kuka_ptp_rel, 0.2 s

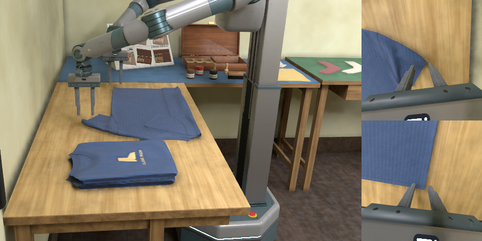R joints 72 36 -106 86 76 -63 -33, 613 -237 48, 0 0 -100, 100 -1 0, 43. L joints 72 21 -102 48 89 -66 -62, 745 237 53, -1 0 -100, 100 -3 -1, 47. Torso joints 874. Base. Camera 638 1971 710, -16 -91 -37, -99 15 5

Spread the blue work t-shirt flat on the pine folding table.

R: PTP_REL {A1 -1.46, A2 -0.82, A3 0.01, A4 -2.01, A5 -0.51, A6 1.12, A7 -0.70}
L: PTP_REL {A1 -1.87, A2 -1.69, A3 0.73, A4 -4.05, A5 -0.03, A6 0.91, A7 -1.94}
